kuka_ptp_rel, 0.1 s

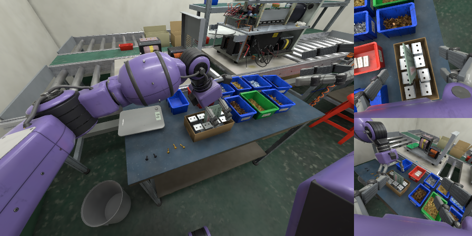R joints 9 55 81 117 -71 88 -24, 425 -473 306, 76 45 -47, 51 -86 -1, 128. L joints 115 23 -64 89 -102 73 0, 528 -298 110, 0 -46 -89, -100 -2 1, 128. Torso joints 249. Camera 226 -26 473, 64 -23 -74, -33 -94 0

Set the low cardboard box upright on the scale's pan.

R: PTP_REL {A1 0.00, A2 0.03, A3 -0.01, A4 0.06, A5 -0.02, A6 -0.03, A7 0.06}
R: GRIP(128.0)
L: PTP_REL {A1 -0.64, A2 0.44, A3 0.15, A4 0.57, A5 -0.30, A6 -0.76, A7 -0.12}
